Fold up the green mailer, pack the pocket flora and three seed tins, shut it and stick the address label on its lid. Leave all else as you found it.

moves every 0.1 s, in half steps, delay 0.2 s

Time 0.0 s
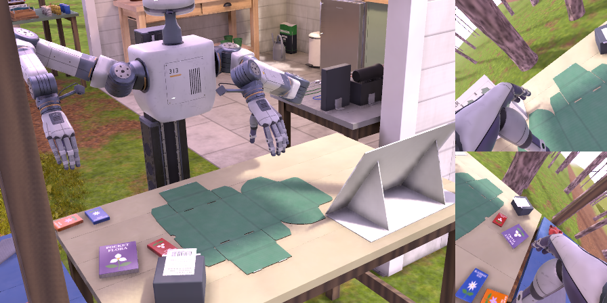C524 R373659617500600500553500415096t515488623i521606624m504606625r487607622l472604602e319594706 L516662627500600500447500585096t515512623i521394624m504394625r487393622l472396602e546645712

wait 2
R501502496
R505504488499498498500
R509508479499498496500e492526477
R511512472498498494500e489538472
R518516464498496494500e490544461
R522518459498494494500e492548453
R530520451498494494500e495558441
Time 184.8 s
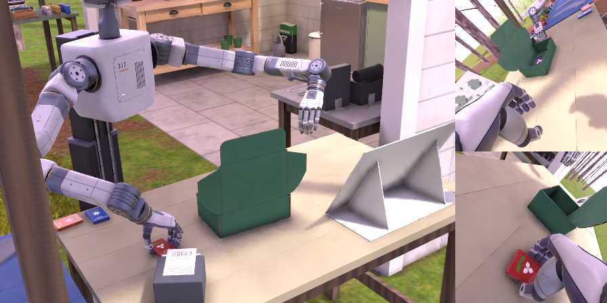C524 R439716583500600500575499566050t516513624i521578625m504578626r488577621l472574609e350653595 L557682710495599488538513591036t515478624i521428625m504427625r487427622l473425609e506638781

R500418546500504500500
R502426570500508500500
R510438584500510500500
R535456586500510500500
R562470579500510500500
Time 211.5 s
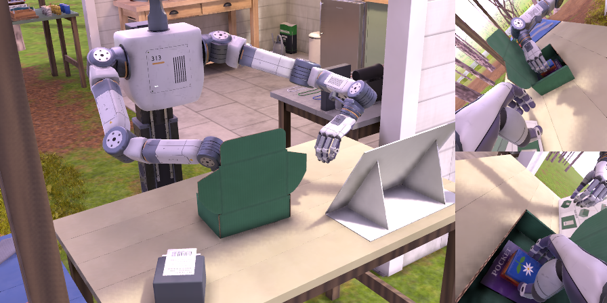C524 R499707626500600500589500545050t514513624i521577625m504578625r488578621l472582609e406664647 L567682648489599492580514558036t515478624i521428625m504427625r487427622l473425609e560639736

Rt500497500i500503500m500503500r500503500l500504500 Lt501491498i500504499m500503499
Rt500496500i500505500m500505500r500505500l500506500 Lt500502500i500499500m500499500
Rt500488500i500514500m500513500r500513500l501508499 Lt500502500i500499500m500500501
Rt500492500i500511500m500511500r500511500 Lt499504501m500500501
R500500500r500507500
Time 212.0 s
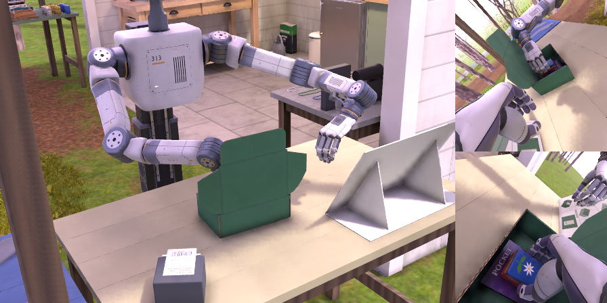C524 R499707626500600500589500545059t514508624i521582626m504582626r487582621l472587609e406665647 L567682648489599492580514558025t516472623i521433625m504431625r487431622l473429609e560639736

Rl500501500
Rt501501500l500501500
R500494500l499502499 L498498499500498500500
R498466501 L482488494498488501500
R496436501 L464476489496478501500
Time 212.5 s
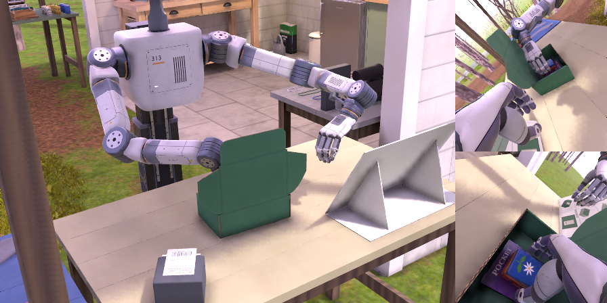C524 R499707626500600500589500545075t515502624i521592626m504592626r487592621l473592608e406665647 L567682648489599492580514558028t515474624i521432625m504431626r487431622l473429609e560639736

R481420497495510497500 L446464485494470502500
R463424491490520492500 L437458481492464502500
R446444485487528489500 L433456480493462504500
R442468482487532489500 L430456479493462504500
R441484480487534489500 L434456478493462504500e509480527
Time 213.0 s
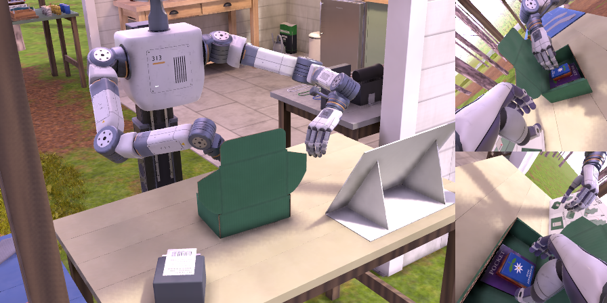C524 R494691625503600495593499537074t515502624i521592626m504592626r487592621l473590609e400663644 L556674644491598485564517575028t515474624i521432625m504432626r487431622l473429609e563639745

R441486480484534488500 L434456478493462504500
R441484480484534488500 L435456480493462504500
R441486480487534489500 L433458480493462504500
R444486477489534488500 L432456478493462504500
R447486479492534486500 L432458478493462504500
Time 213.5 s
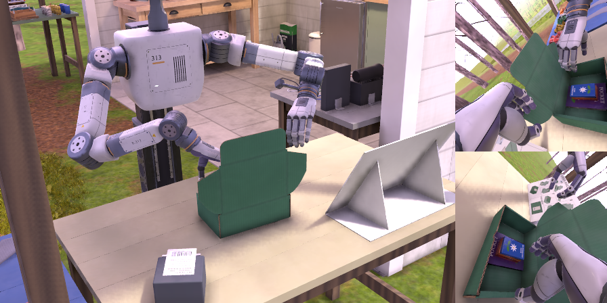C524 R481687620510598481599492511074t515502624i521592626m504592626r487592621l473590609e378667645 L541664639494597478539523589028t515474624i521432625m504432626r487431622l473429609e565635751

R450486476498534484500 L432456478492462502500
R456486474504532482500 L434458478494462502500
R464486474509530481500 L436456476495462503500
R468486473515528479500 L437456473493462504500
R474488474519526476500 L446448458492462502500
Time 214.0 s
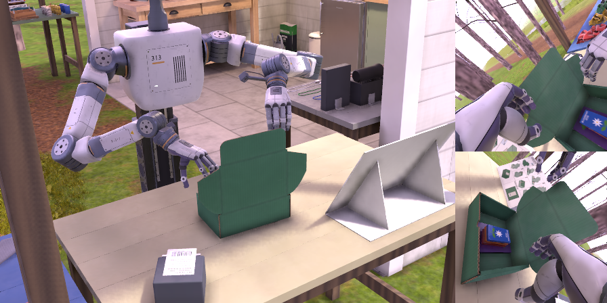C524 R467682613516595474595478479074t515502624i521592626m504592626r487592621l473590609e363671651 L522652633501595470504530595028t515474624i521432625m504432626r487431622l473429609e563633742

R479490476521524478500 L459444445494464502500e460476401
R484490477523522477500 L483444426498470501500e456464404
R486490477525518477500 L504458420500480500500
R488492478525516477500 L514496436500488500500
R491490480525516477500 L514532459
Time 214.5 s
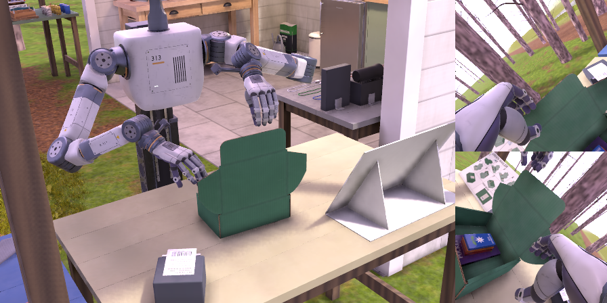C524 R461679608531594486582466454074t515502624i521592626m504592626r487592621l473590609e358675656 L512639619509594467475534591028t515474624i521432625m504432626r487431622l473429609e555629720

R492492479527518476500 L513554478
R492490479527518476500 L509552487
R491492480527516476500 L504536493
R491492480525516477500
R491494480525516477500
